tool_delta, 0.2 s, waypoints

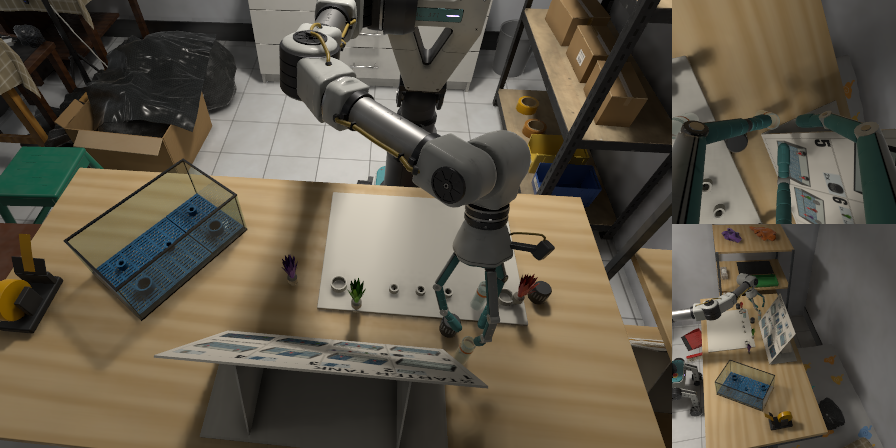R 215 668 298, 4 91 -41, -81 -21 -55, 33, tips 0 -23 200, 20 11 199, -20 11 199. Base. Camera 795, -1 79 62, 100 2 0

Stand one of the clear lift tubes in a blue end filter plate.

R500493516500501500499t500501500i500500500m500500500 B500500500
